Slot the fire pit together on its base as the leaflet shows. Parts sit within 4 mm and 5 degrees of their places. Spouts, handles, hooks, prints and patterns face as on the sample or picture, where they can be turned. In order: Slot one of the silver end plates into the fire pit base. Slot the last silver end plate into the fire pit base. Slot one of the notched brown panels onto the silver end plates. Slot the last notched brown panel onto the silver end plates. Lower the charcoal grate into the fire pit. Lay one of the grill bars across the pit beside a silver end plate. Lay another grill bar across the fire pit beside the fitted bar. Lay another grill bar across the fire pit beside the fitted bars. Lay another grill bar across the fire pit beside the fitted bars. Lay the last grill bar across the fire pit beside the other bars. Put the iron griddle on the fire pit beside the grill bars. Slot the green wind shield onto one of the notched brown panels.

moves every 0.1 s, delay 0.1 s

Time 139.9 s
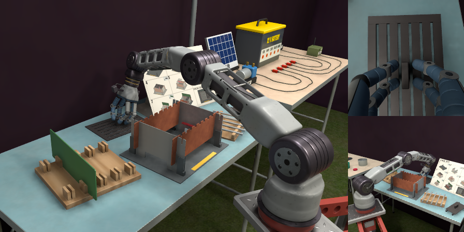C525 R451665583474593473429501570022t518481646i518519647m482519646r482481647e525586529

Rt500503500i500495500m500497500r500504500
Rt500504500i500494500m500495500r500505500
Rt500504500i500494499r500505500
Rt500504500i500494499m500495500r500505500
Rt500504500i500494500m500495500r500505500
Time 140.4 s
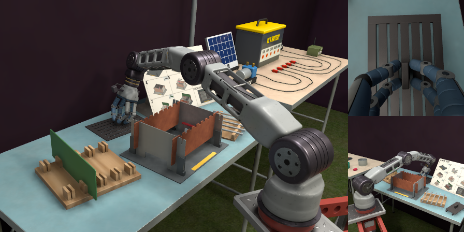C525 R451665583474593473429501570011t518486646i518512646m482514647r482486647e525586529

Rt500504500m500495500r500506500
Rt500499500i500501500m500495500r500500499
Rt500506497i500490495m500491496r500510495
Rt500518491i500473485m500476487r500527486
Rt500528484i500461474m500463475r500540474
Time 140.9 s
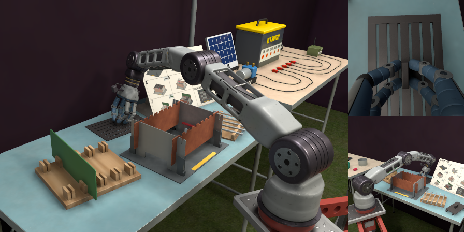C525 R451665583474593473429501570007t518487646i518510646m482511647r482487647e525586529

Rt500530482i500459471m500461472r500542471
Rt500529483
Rt500528483
Rr500540472
hold
R500498500
R500494500
R500486500
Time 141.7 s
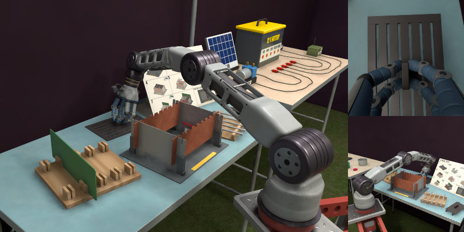C525 R451664583475593473429501570005t518489646i518510646m482510646r482489646e525586529

R501472500
R502460499
R506450497
R512448493500499500500
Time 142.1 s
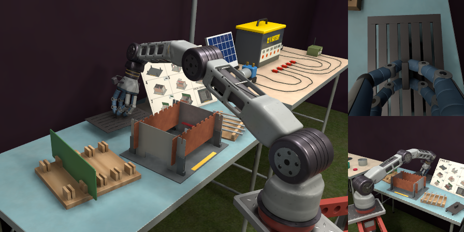C525 R452651582475593473429501570005t518489646i518510646m482510646r482489646e527579527

R519448487
R525453482499498500500
R531456478499498500500
R536461476500497500500
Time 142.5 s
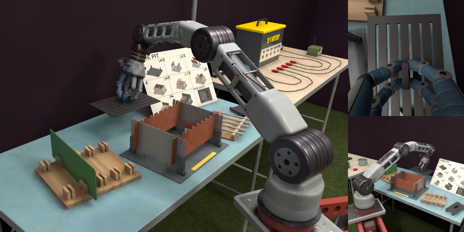C525 R461632576475593472427501568005t518489646i518510646m482510646r482489646e535559520

R539464473500497500500
R542469471500497500500
R545475470499497499500
R547482468499496499500
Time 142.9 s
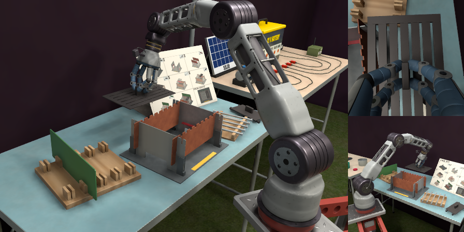C525 R477620563476593472424500565005t518489646i518510646m482510646r482489646e547539507

R547492468499496499500
R548499467500496500500
R546506469500496500500
R543509470
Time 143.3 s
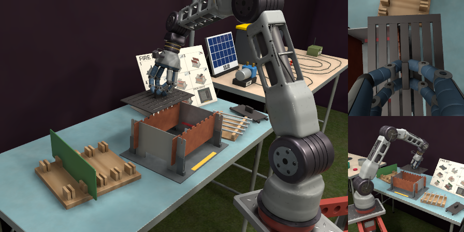C525 R496619549477593470421500561005t518489646i518510646m482510646r482489646e559526495

R538511475499497499500
R532511478m500460471
R521511486500498499500
R511510493
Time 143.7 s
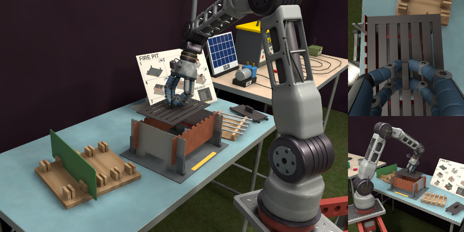C525 R509624540478593469419501559005t518489646i518510646m482510646r482489646e566521489

R503506498
R501501500
hold
hold
hold
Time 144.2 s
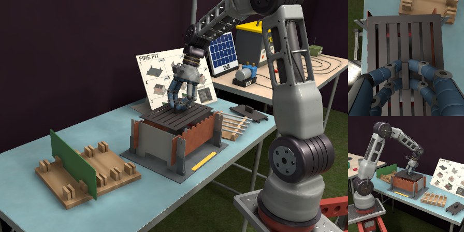C525 R510626540479593469419501559005t518489646i518510646m482510646r482489646e566521489

R501500500
R502503499
R503505499500500501500
R502505499
R502506499
